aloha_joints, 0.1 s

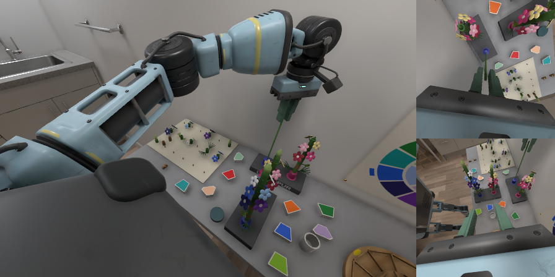R joints 114 43 -60 105 -63 81 -30, 463 -91 329, -8 67 -73, 99 12 0, 42. L joints 130 23 -92 64 -81 98 -82, 624 174 248, 0 0 -100, -83 56 0, 14. Torso joints 397. Base. Head 44 42. Camera 177 59 521, 53 52 -67, 70 -71 0
[2.268, 0.398, -1.597, 1.116, -1.418, 1.705, -1.437, 0.13, 1.984, 0.744, -1.045, 1.830, -1.091, 1.411, -0.532, 0.38, 0.397, 0.000, 0.000, 0.000, 0.775, 0.736]

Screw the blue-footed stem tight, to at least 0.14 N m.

[2.268, 0.398, -1.597, 1.117, -1.418, 1.705, -1.438, 0.00, 1.984, 0.744, -1.045, 1.830, -1.091, 1.411, -0.532, 0.38, 0.397, 0.000, 0.000, 0.000, 0.774, 0.736]
